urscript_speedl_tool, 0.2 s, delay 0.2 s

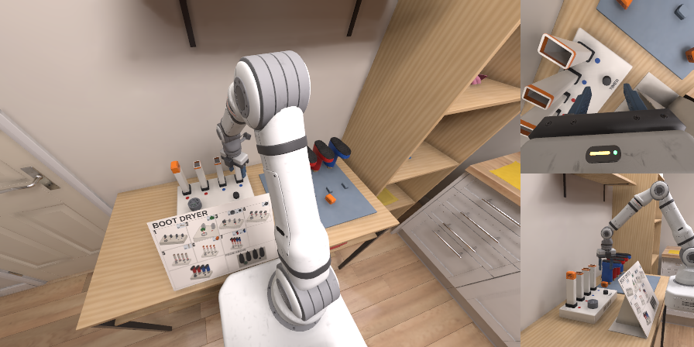R -102 574 546, 4 100 7, 83 0 -56, 60. Base. Head -17 47. Camera 792, 0 73 68, 100 0 0

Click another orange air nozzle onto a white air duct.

speedl(in_tool([0.181, 0.048, 0.098, -0.09, 0.07, 0.67]), a=5)
rq_move(117)
set_base([0.000, 0.000, 0.00])
set_head([0.00, 0.00])
